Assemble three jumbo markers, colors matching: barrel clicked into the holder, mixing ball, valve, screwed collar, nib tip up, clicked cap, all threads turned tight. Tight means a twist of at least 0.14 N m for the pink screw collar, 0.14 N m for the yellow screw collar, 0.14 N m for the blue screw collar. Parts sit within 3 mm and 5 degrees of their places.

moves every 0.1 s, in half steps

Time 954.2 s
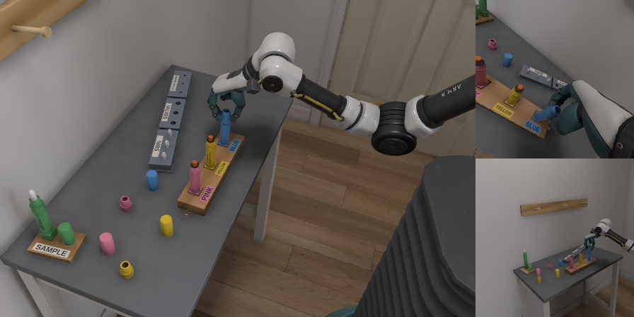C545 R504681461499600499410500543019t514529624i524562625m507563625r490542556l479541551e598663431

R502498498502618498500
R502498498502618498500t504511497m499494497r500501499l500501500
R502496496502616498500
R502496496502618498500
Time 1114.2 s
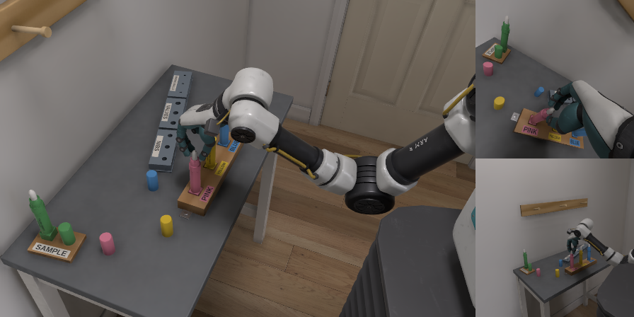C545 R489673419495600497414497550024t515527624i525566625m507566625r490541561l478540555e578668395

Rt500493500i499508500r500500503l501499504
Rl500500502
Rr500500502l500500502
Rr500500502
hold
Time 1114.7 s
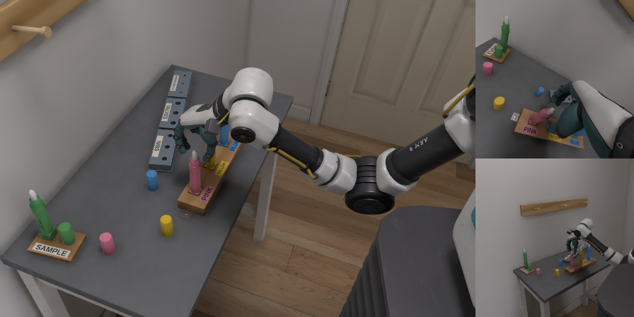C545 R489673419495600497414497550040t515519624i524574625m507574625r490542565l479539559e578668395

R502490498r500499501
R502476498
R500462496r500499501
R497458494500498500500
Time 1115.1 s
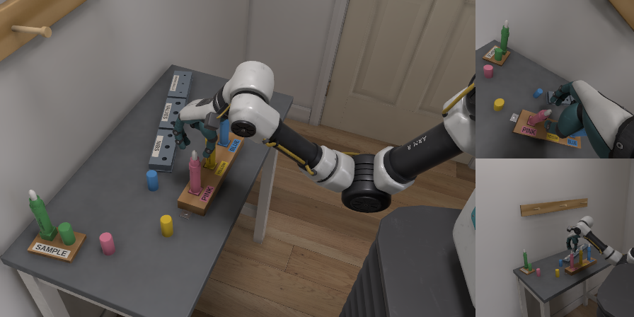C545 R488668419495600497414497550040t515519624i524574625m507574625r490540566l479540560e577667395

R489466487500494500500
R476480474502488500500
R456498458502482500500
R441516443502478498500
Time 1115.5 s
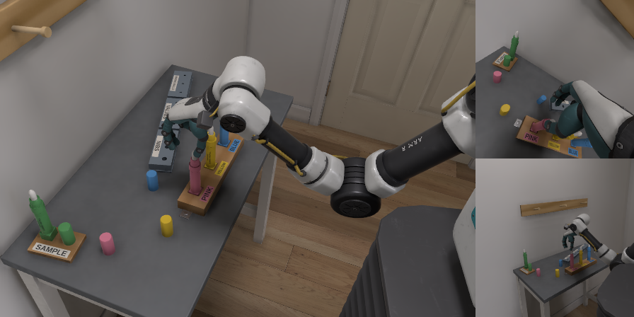C545 R482666414495600498409497542040t515519624i524574625m507574625r490540566l479540560e570666391

R432528436502474498500
R428534432502472498500
R430538432502472498500
R430540432502472500500
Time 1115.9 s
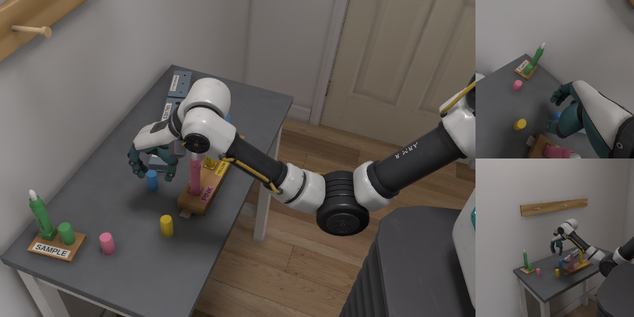C545 R467674401499600498403499524040t515519624i524574625m507574625r490540566l479540560e560663378

R430540432502472500500
R430540432502472500500
R432540434502474500500
R438540439502476500500
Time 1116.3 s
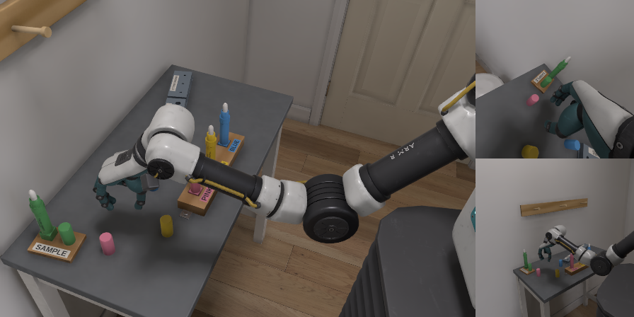C545 R453683388500600499400500505040t515520624i524574625m507574625r490540566l479540560e552657370

R447534449502478500500
R458530460502482500500
R471524472500488502500
R484518483500492502500
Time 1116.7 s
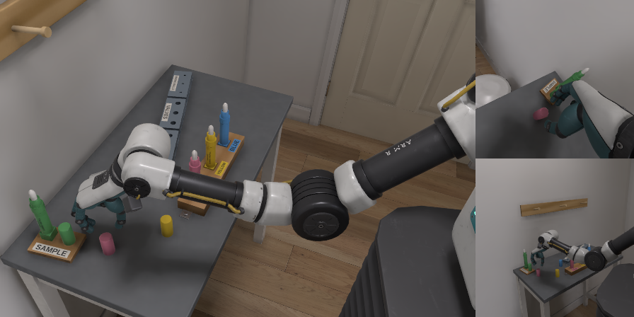C545 R445689381500600500400500494040t515520624i524574625m507574625r490540566l479540560e546651368

R495512492
R500504496500498500500
hold
hold
R502496500500500502500
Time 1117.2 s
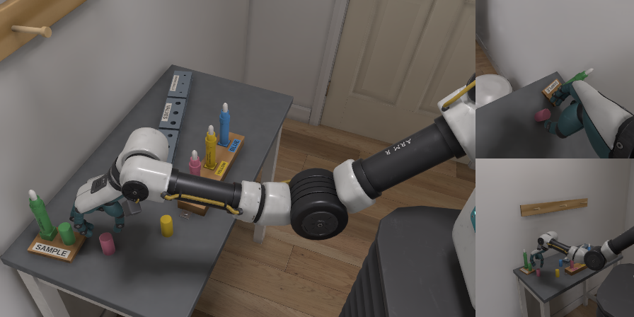C545 R444691380500600500400500492040t515520624i524574625m507574625r490540566l479540560e545651368

R500500500
R502508500
R502514500
R502520500
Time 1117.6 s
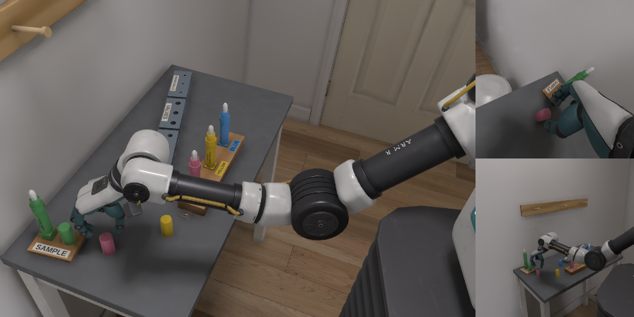C545 R444693380500600500400500492040t515520624i524574625m507574625r490540566l479540560e546651368

R502524498
R502526498
R502526498
R502518498
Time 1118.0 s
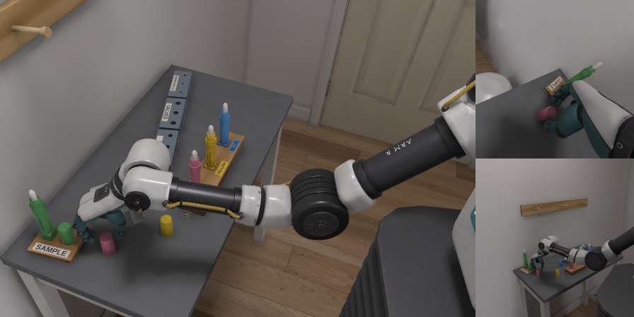C545 R444698380500600500400500492040t515520624i524574625m507574625r490540566l479540560e546652368

R502512498
hold
R502500498
hold
hold
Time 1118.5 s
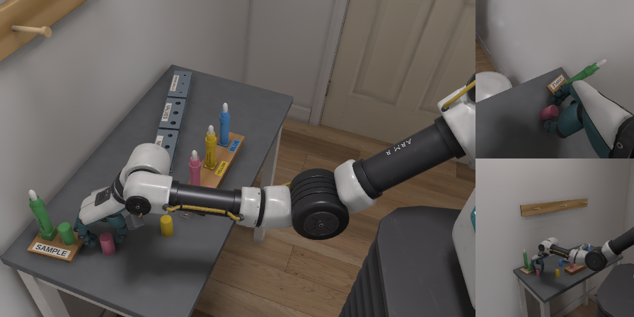C545 R444700380500600500400500492040t515520624i524574625m507574625r490540566l479540560e546652368

hold
Rt500505500i500495500m500495500
hold
Rt500505500i500495500
Rt500504500i500495500m500495500
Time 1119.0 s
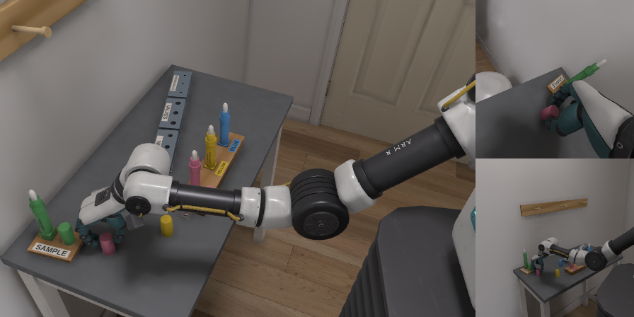C545 R444700380500600500400500492029t515525624i524569625m507569625r490540566l479540560e546652368

Rt500504500i500495500m500495500
Rt500504500i500495500m500495500
Rt500504500i500495500m500495500
Rt500502500i500494500m500495500
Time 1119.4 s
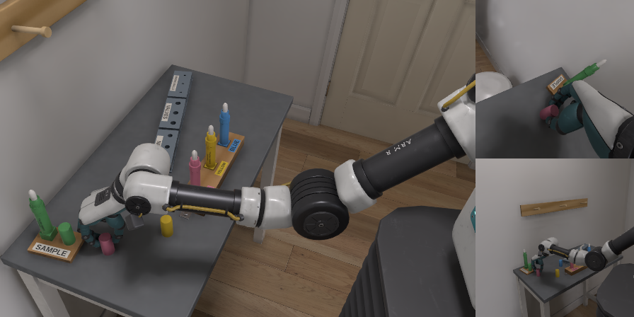C545 R444700380500600500400500492021t515527625i524564626m507564625r490540566l479540560e546652368

Rt500501500i500499500m499500500
Rt501506498i499498499m499499499r500500499l500500499
Rt501511497i499497498m499498498r500500497l500500497
Rm500496498l501500497
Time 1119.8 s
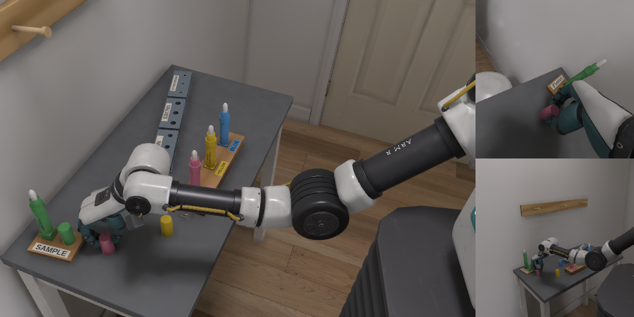C545 R444700380500600500400500492020t515529624i524564626m506563625r490540565l478540558e546652368

R504488500i499494498r500500497
R506474501r500500497l501501498
R515456511m500496499l500500498
R530440523r500500497l500500498
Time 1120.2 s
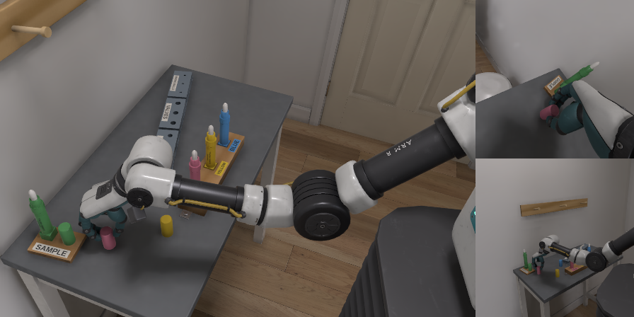C545 R446695382500600500400500492019t515529624i524564625m506563625r490540561l479540555e547653368

R546432538r500500497l500500498
R559426551
R566430558r500501497l500501498
R570432560
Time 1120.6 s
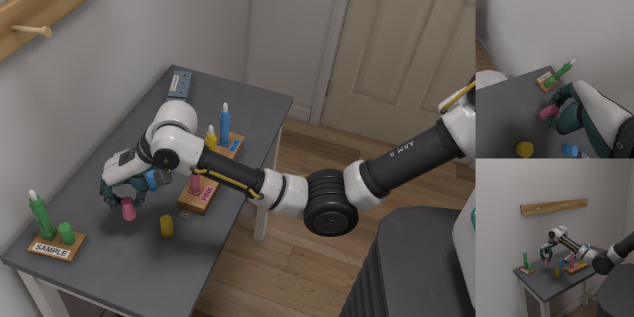C545 R457681392499600500400499492019t515529624i524563625m506563625r490541558l479541553e553658374

R570434560
R570432562r499501499l500501499
R570434562
R570436560
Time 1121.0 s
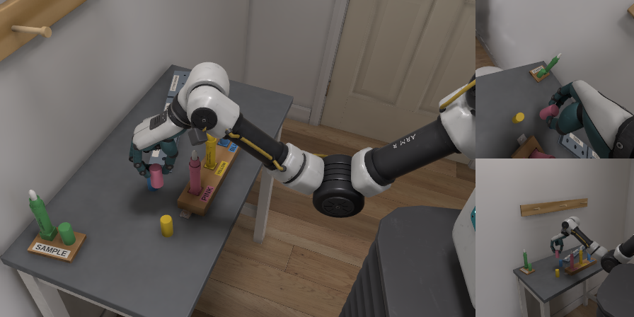C545 R471669404499600500400499492019t515529624i524563625m506563625r490542557l478542552e560661388

R568436558r500501499l500500499
R563440556
R557450549
R548462540
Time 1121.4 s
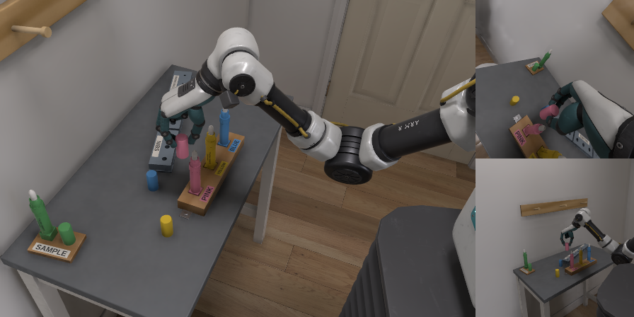C545 R483659415499600500400499492019t515529624i524563625m506563625r490542556l478542551e569659407

R537476529
R524488518
R513496509
R506498501
